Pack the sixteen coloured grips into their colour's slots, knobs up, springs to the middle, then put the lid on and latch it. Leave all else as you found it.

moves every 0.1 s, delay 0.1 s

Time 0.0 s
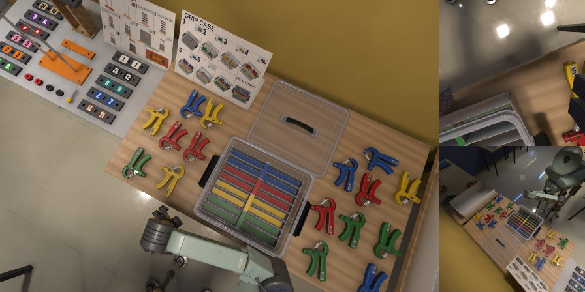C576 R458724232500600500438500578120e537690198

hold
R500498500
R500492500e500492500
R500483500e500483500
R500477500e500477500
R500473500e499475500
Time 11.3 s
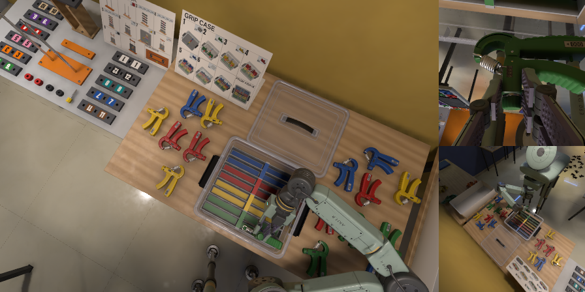C576 R535718229463571440589508455022e618676199

hold
hold
hold
R500512500
R499526500499501499500
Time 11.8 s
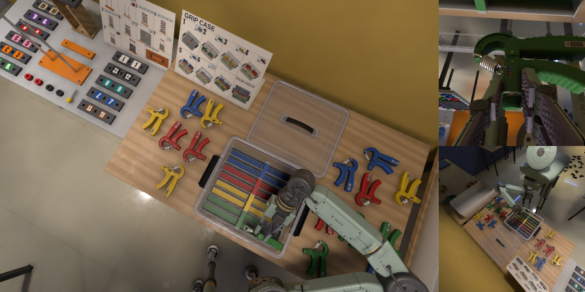C576 R535721229463571440588507454022e618677199

R499539500
R500544500
R500542499
R500538500
R500528500
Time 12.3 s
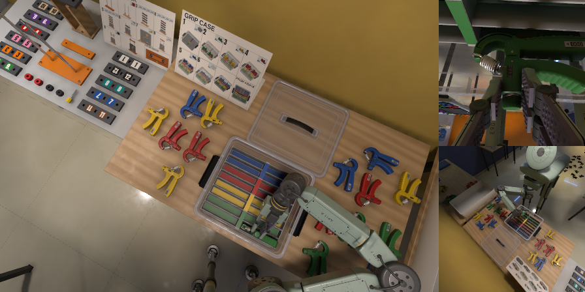C576 R535740229463570439588506453022e620685201

R500519500
R501509500
R500504500501500500514
hold
R500499500
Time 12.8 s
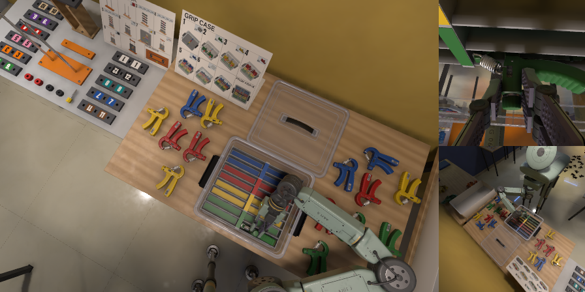C576 R535748229463571440588506453026e620689202

hold
hold
hold
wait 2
R500487500
R502473501500500499500
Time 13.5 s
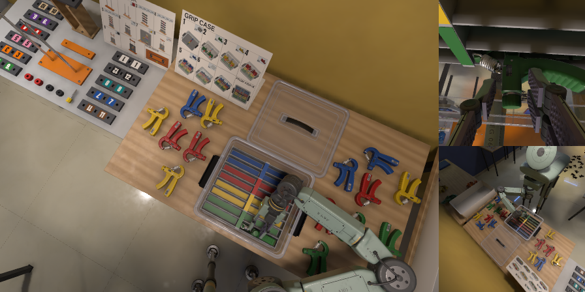C576 R535746229463571440588506453036e620688202

R510461501501504493500
R521457502503509486500
R535465503507512479500e494463463
R547478504511514474500e495475457
R556488505513516472500e495483455
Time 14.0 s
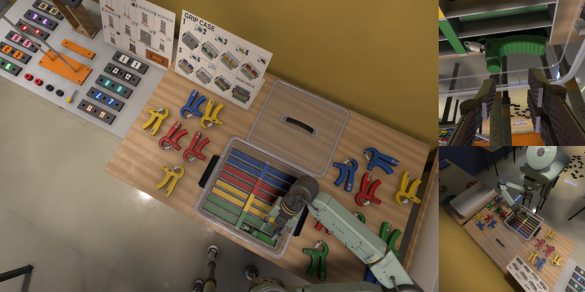C576 R549728230477585454578488439036e617671187

R560494505513517472500e497491457
R560500506513518473500e495492461
R561504507513519474500e491488463
R562507507512519474500e492493469
R561509506511520475500e498505478
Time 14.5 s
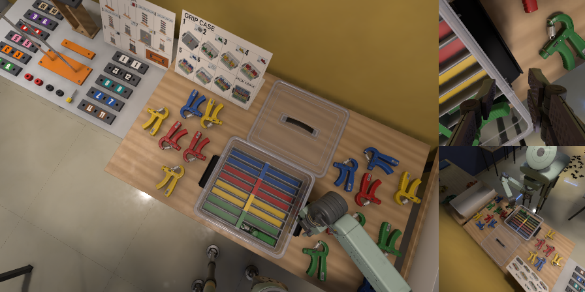C576 R581728234509597478543476413036e614667166

R560513507511522475500e499504484
R558517508510523476500e497496492
R557521508509524476500e503506503
R555525509508526477500e509514513
R548529509507527478500e509511522
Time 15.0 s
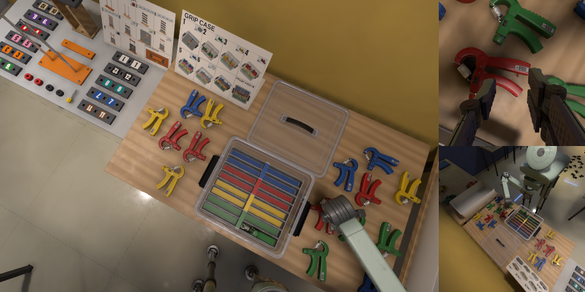C576 R611737238541590482493484402036e616671164

R542531507506526480500
R529528504507521486500
R517522501507514492500
R508512500505507496500
hold
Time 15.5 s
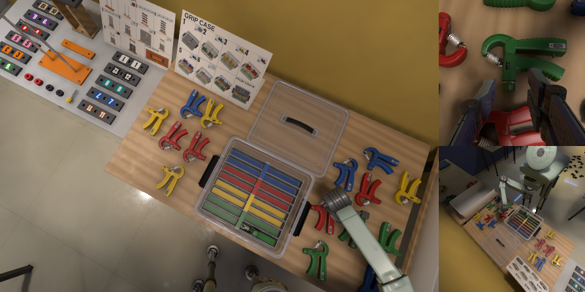C576 R625750239552582475459498409036e619675172

R500501500
hold
hold
hold
R503510500
R507521499
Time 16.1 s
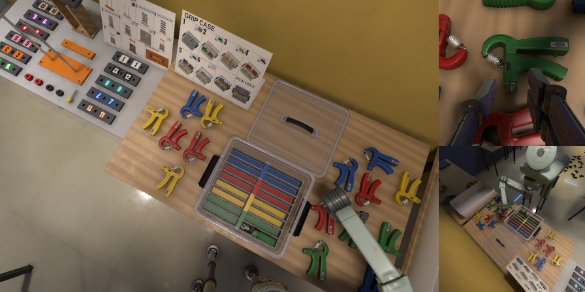C576 R625750240552582476459499409036e619676172

R508527498
R508527497
R506522497
R504515498
R502507499
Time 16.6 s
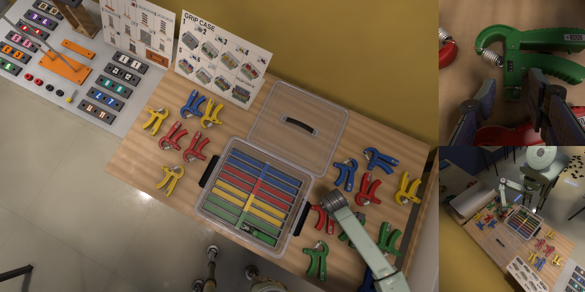C576 R629763238552582475459499409036e621683172

hold
hold
R500500500500500500477
hold
hold
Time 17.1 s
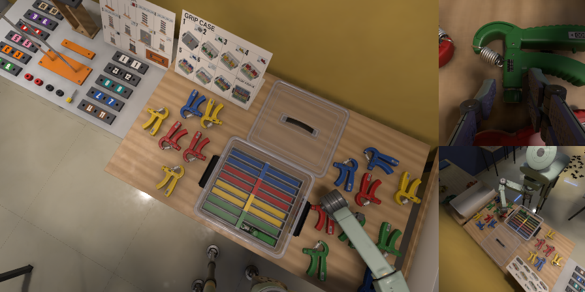C576 R629764238552582475459499409035e621683172

hold
hold
hold
hold
hold
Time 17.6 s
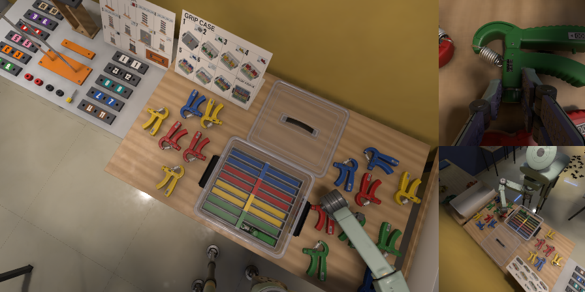C576 R629764238552582475459499409022e621683172

hold
hold
R500488500
R498475500499498502500
R493462503497491507500
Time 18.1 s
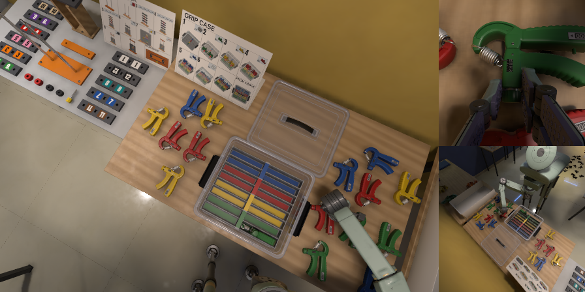C576 R629759238551582476460498409022e620680171

R485455506495483514500
R479450508496479520500
R474449509498478524500e494492482
R469450509499479525500e497498489
R465453508498479525500e500501498
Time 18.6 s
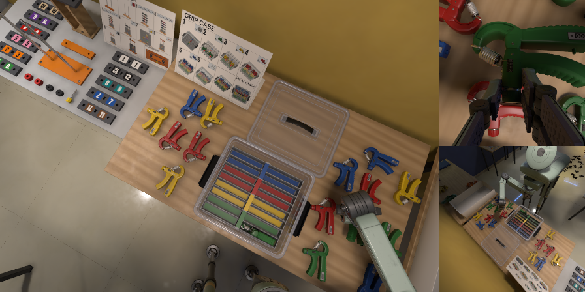C576 R617734242526596486497486401022e617673162

R460456507498478524500e502503506
R456461505497478523500
R451466503496478523500
R448471501494478523500
R444476499492478522500e501493526
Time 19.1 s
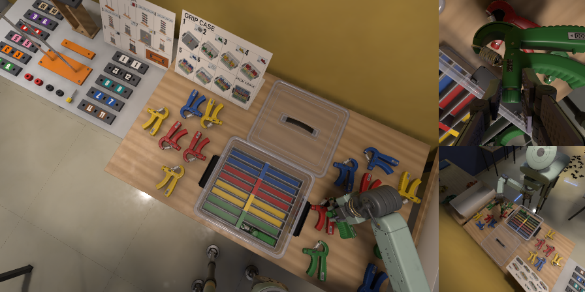C576 R593714244490598484542489410022e618675169

R443483497491479521500e499490528
R440488495489480521500e501497533
R440494494488481521500
R441500493486481520500
R442505491485482520500
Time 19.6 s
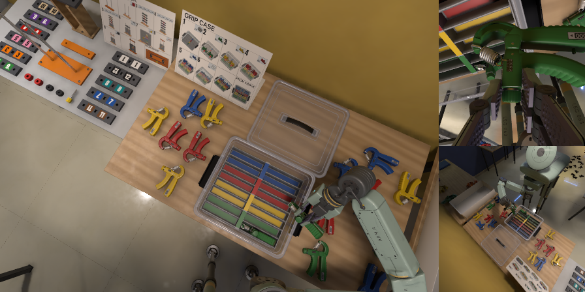C576 R562709241466584457574496433022e619674187

R444511491483483521500
R452516492483484520500
R465519494487488515500
R481517497492494509500
R491511498496497505500
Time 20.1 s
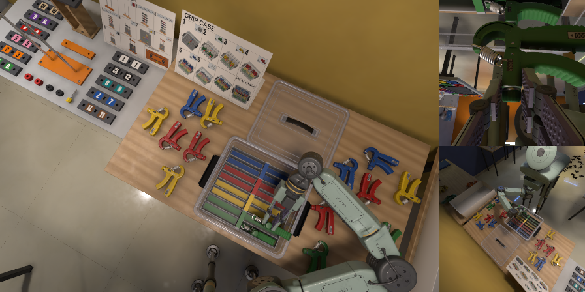C576 R541716238459560431588505453022e618686206

hold
hold
hold
R500512500
R500526500500500499500
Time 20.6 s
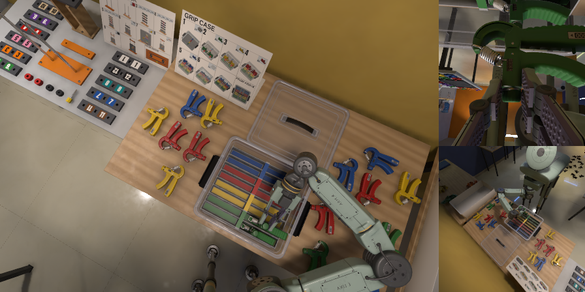C576 R540719237459557429589507454022e619690209

R500538500
R501544500
R500543500
R500537500
R500527501
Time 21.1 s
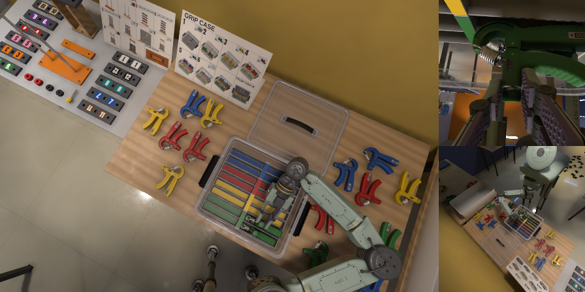C576 R540741237459557429589506454022e620702210

R500520500
R500510500
R500504500500500500514
hold
R500499500
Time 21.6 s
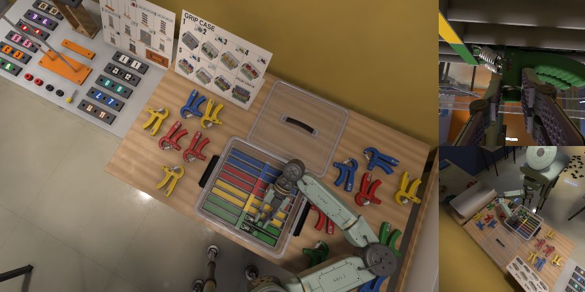C576 R540747238459557429589506454026e619705210

hold
hold
hold
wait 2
R500487500
R500474503501500500500
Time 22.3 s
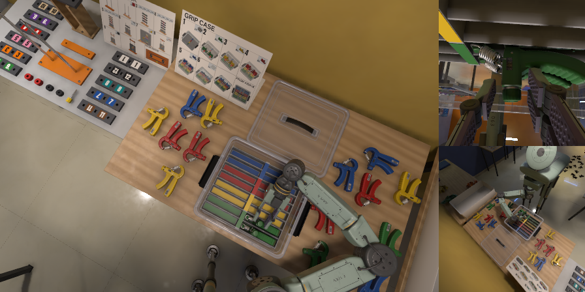C576 R540744238459557429589506454036e620704210

R497466515507495501500
R493464530512490502500
R489472545514487504500e480471538
R486481556514487505500e472464544
R485488560513487504500e468472545
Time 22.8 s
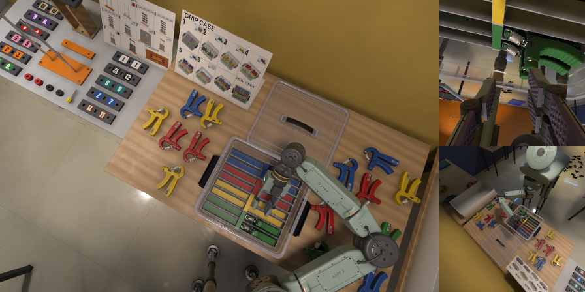C576 R536729255467569435594518472036e611690224

R485491563513487504500e466485545
R485493563513487505500e464484540
R485495562513487506500e463487536
R485495562514487506500
R485497562514487506500e459496534
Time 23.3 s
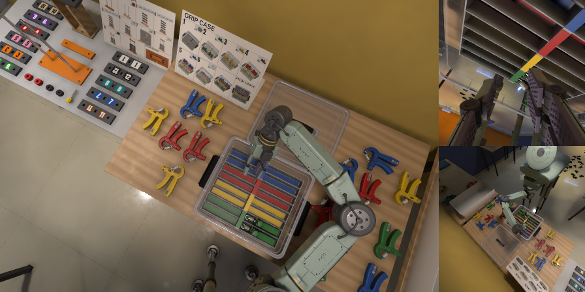C576 R528724289475580446595531501036e591683246

R484498564515486506500e455492531
R485497563516485506500e453496530
R485497563518483508500e453501527
R486499561519482509500
R486500559521480510500
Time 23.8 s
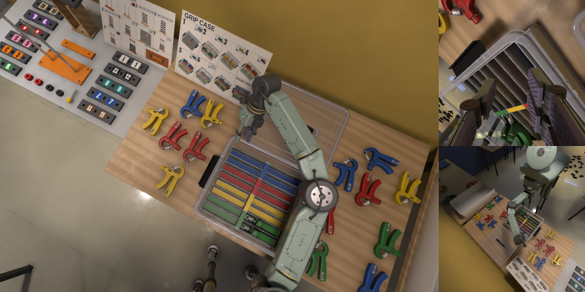C576 R520722322476590463584538537036e566682261

R487500554523479511500
R489503545525479513500
R492505534526479513500
R495509523527480514500
R495514514528481515500
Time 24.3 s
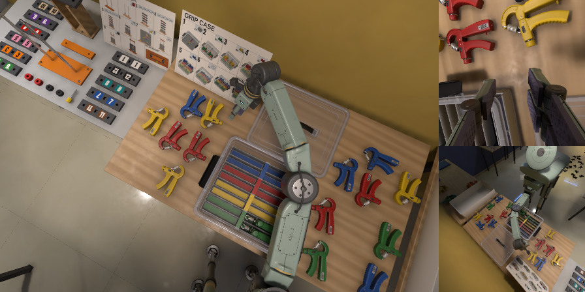C576 R514724343463593492553528580036e563686263

R494523506528484516500
R490531500527487517500
R486542498523493517500
R483550500517498516500
R484544502510500512500
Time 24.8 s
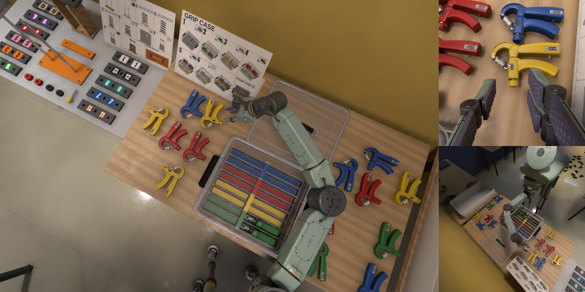C576 R508741344438576520532501595036e588707253

R488532502505501507500
R494518501503501503500
hold
hold
hold
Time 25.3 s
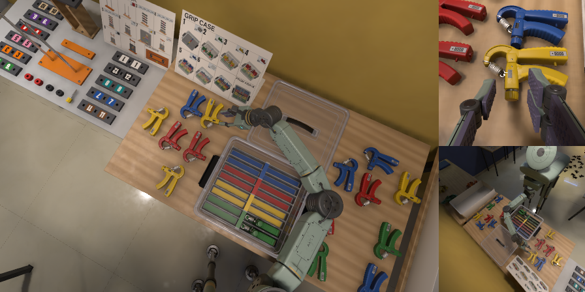C576 R505750345434571525533498594036e589715251

R496510502
R491521503500500501500
R488528504
R490527504
R492521503
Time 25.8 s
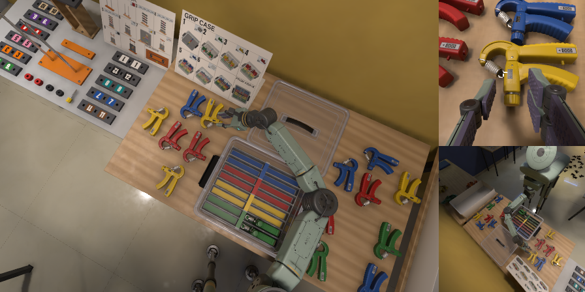C576 R501760346433570524533499594036e586721253

R494515502
R498507501
R500503500
hold
R500500500500500500477
hold
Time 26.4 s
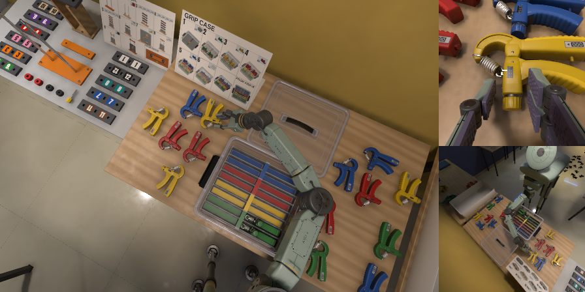C576 R499764347433570524533499594036e585723253

hold
hold
hold
hold
hold
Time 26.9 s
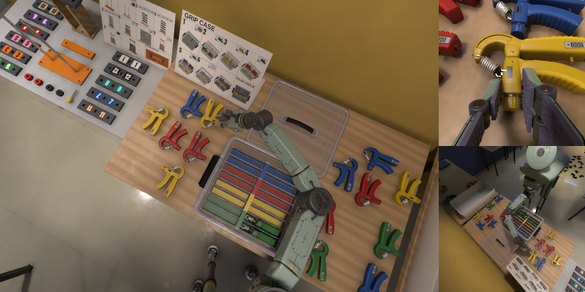C576 R499764347433570524533499594023e584723253

hold
hold
hold
R500487500
R500471499499500500500
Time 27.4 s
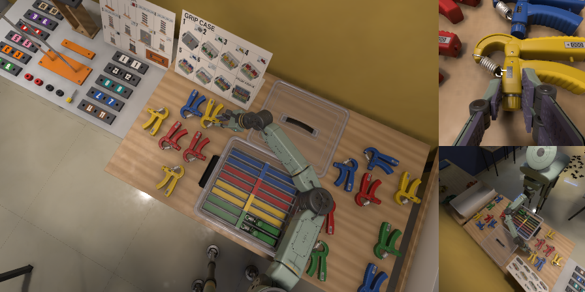C576 R499764347433571524533499594022e585722253

R503453494497503501500
R506442488494506502500
R510439478491510504500
R513441470488512505500
R517449463486514505500
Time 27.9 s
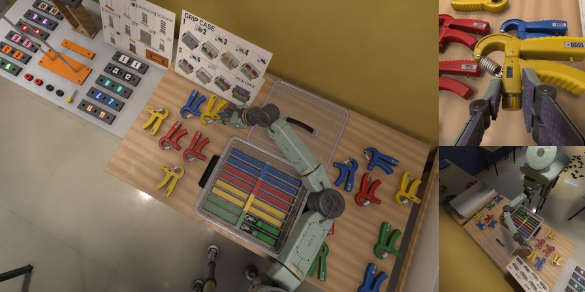C576 R502737340434571525544510589022e593706249

R519454458485515505500
R521459453482516502500
R523463449479516498500
R524469447477517495500
R524475446476517494500
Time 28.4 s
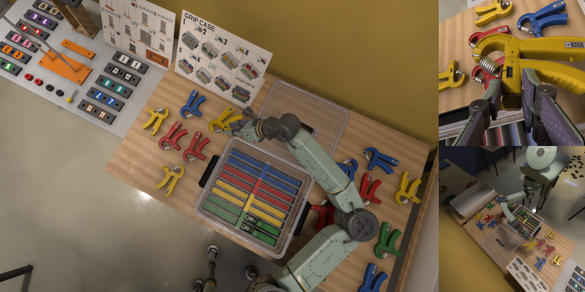C576 R513715316439577520567536565022e605686233

R526480444475517493500
R526484444474517492500
R526489443473518492500e506479474
R526493441471518491500e509495479
R527499441470517491500e509501482
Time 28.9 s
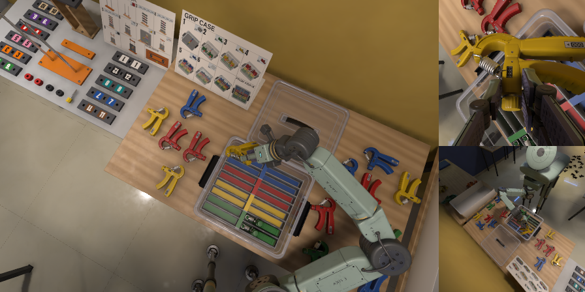C576 R526706286455589499587545519022e610673217

R527503442469517491500e507495479
R526507444468517491500
R524511447467516491500
R521516453467514492500
R519521459468512492500
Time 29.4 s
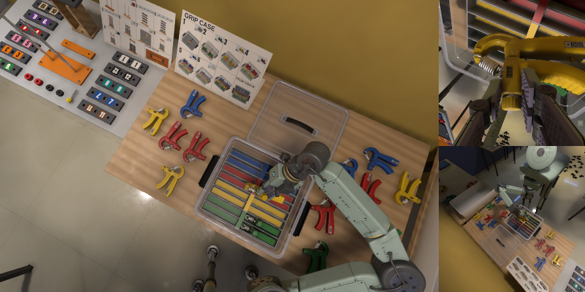C576 R540710257463584461592526470022e613670206

R513521473475508494500
R507518485483505496500
R503511494491502498500
R501504498
hold
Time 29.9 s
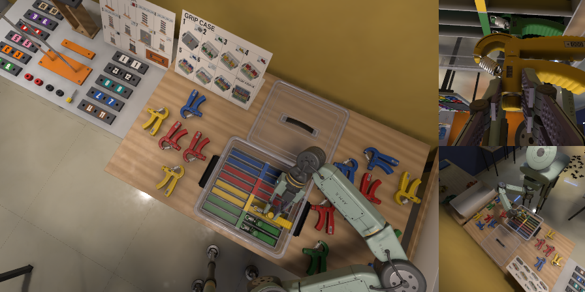C576 R544719246463570439589506454022e613671207

hold
R500512500
R500526499
R499538499
R499544500
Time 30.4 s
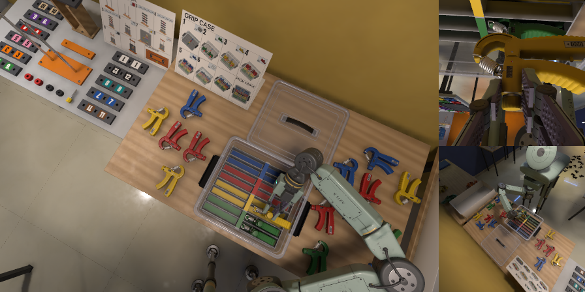C576 R544726246463570439589506454022e615676208

R500545500
R500537501
R500527500
R500519500
R500510500
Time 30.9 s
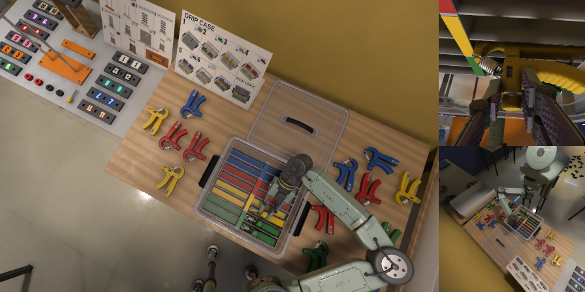C576 R544746246463570439589506454022e617685211

R500504500500501500513
hold
R501499500500500500500
hold
hold
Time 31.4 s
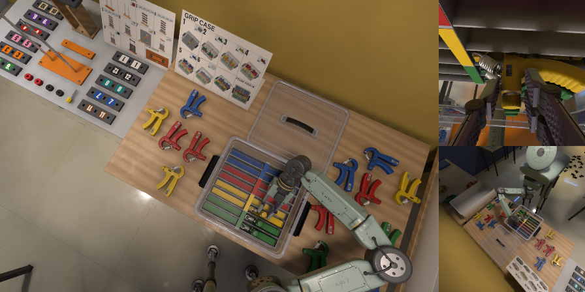C576 R544747246463570439588506454036e617686211

hold
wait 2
R500488500
R501474501501501500500
R510464507506505499500
R521462514510510497500
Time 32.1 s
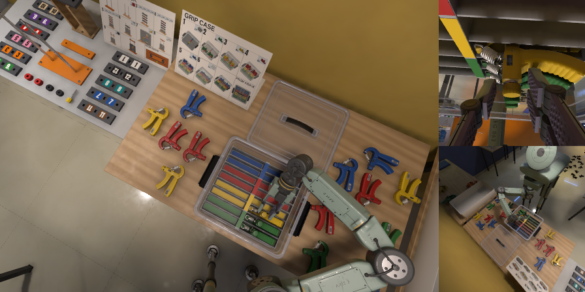C576 R545740247462572441588507452036e617680207

R534469523512515495500
R545479530513518493500e504491467
R550488532511519492500e506503476
R552492533509520491500e503501483
R552497533507519490500e499494491
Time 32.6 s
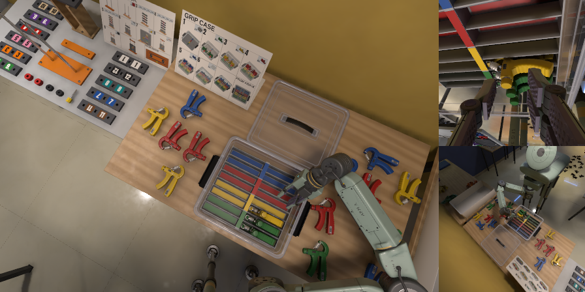C576 R566727260458586470571510430036e618675192

R554499535506519489500
R554501534504518488500e497495507
R553503534503517486500e500505513
R554505535502517485500
R553507534501517484500
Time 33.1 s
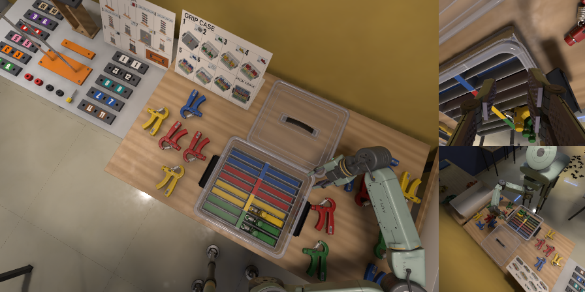C576 R595727279471595490546504411036e617674196

R552508533500517483500
R552508533500517481500
R553510533500517479500e490499531
R553510533499517478500e490508535
R552512532499517476500e488510539
